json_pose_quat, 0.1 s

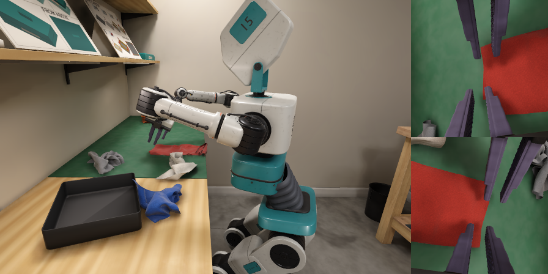R 595 -113 66, 23 47 -85, 85 33 41, 20. L 591 -32 64, 48 -18 -86, -85 -33 -41, 20. Base. Camera -83 875 443, 37 -88 -31, -92 -39 2
{"right": {"position": [0.595, -0.113, 0.066], "rotation": [0.032, -0.514, -0.814, -0.270], "gripper": 0.020}, "left": {"position": [0.591, -0.032, 0.064], "rotation": [0.072, -0.775, 0.573, -0.257], "gripper": 0.020}, "base": [0.000, 0.000, 0.000]}

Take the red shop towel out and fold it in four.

{"right": {"position": [0.610, -0.108, 0.057], "rotation": [0.028, -0.513, -0.814, -0.270]}, "left": {"position": [0.605, -0.027, 0.054], "rotation": [0.069, -0.774, 0.572, -0.262]}}
